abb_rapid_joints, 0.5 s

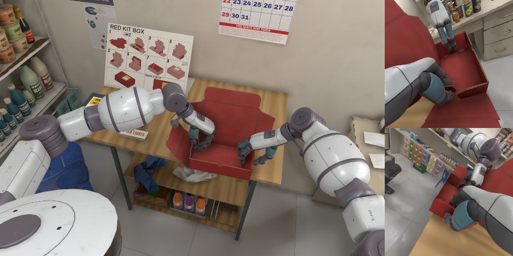R joints 124 56 -92 81 128 -74 -74, 775 -313 860, -1 5 -100, -4 100 5, 26, tips 29 60 146, 30 107 156, 6 107 155. L joints 114 23 -77 83 89 -66 -12, 799 -87 841, -9 5 -99, -35 93 8, 0, tips 21 -45 153, 30 -61 153, 6 -64 152. Torso joints 298. Base. Camera 75 -253 1720, 67 18 -72, 28 -96 2
T_ROB_R: MoveAbsJ [124.0,56.3,-91.7,81.0,127.8,-74.1,-74.1], vmax, fine, tool0;
T_ROB_R: g_MoveTo 26.3;
T_ROB_R: Set_thumb [29.4,60.2,145.6];
T_ROB_R: Set_index [29.8,107.3,155.6];
T_ROB_R: Set_middle [6.0,106.5,154.9];
T_ROB_L: MoveAbsJ [113.7,23.4,-76.8,83.4,88.6,-66.3,-11.6], vmax, fine, tool0;
T_ROB_L: g_MoveTo 0.0;
T_ROB_L: Set_thumb [21.0,-44.5,153.0];
T_ROB_L: Set_index [29.7,-61.5,153.0];
T_ROB_L: Set_middle [6.3,-64.1,152.1];
Set_torso [297.6];
Set_base [0.0,0.0,0.0];

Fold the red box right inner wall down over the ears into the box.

T_ROB_R: MoveAbsJ [123.9,55.9,-91.8,80.3,127.8,-74.3,-74.3], vmax, fine, tool0;
T_ROB_R: g_MoveTo 2.6;
T_ROB_R: Set_thumb [30.6,94.8,126.1];
T_ROB_R: Set_index [29.8,101.1,155.5];
T_ROB_R: Set_middle [6.0,101.8,154.8];
T_ROB_L: MoveAbsJ [112.7,23.0,-77.3,81.7,89.1,-66.4,-12.7], vmax, fine, tool0;
T_ROB_L: Set_thumb [23.1,-59.9,148.4];
T_ROB_L: Set_index [28.9,-54.0,149.9];
T_ROB_L: Set_middle [6.4,-62.2,151.6];
Set_base [-0.1,0.0,0.0];
